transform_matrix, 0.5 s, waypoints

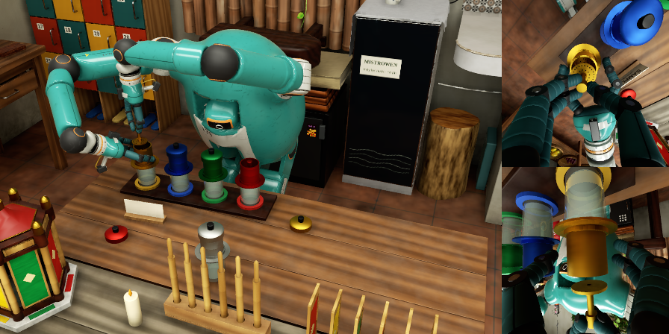R 367 -140 890, -80 29 -52, -34 -94 0, 78, tips 0 -48 146, 12 47 147, -12 47 147. L 368 -140 979, 0 -1 -100, 57 82 0, 4, tips 0 9 145, 12 -13 146, -12 -11 146. Base. Camera 1423 823 1723, -74 -41 -54, -47 88 -2
right matrix: 0.492 -0.342 -0.801 0.367 -0.180 -0.940 0.291 -0.140 -0.852 0.001 -0.524 0.890; gripper: 0.078; thumb: 0.000 -0.048 0.146; index: 0.012 0.047 0.147; middle: -0.012 0.047 0.147
left matrix: -0.821 0.570 0.003 0.368 0.570 0.821 -0.005 -0.140 -0.005 -0.003 -1.000 0.979; gripper: 0.004; thumb: 0.000 0.009 0.145; index: 0.012 -0.013 0.146; middle: -0.012 -0.011 0.146
base: 0.000 0.000 0.000

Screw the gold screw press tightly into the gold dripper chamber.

right matrix: 0.495 -0.342 -0.799 0.366 -0.173 -0.940 0.295 -0.141 -0.851 -0.008 -0.524 0.889; gripper: 0.066; thumb: 0.000 -0.042 0.146; index: 0.012 0.040 0.147; middle: -0.012 0.040 0.147
left matrix: -0.820 0.572 0.003 0.363 0.572 0.820 -0.008 -0.137 -0.007 -0.005 -1.000 0.968; gripper: 0.000; thumb: 0.000 -0.003 0.140; index: 0.012 -0.003 0.143; middle: -0.012 -0.002 0.142
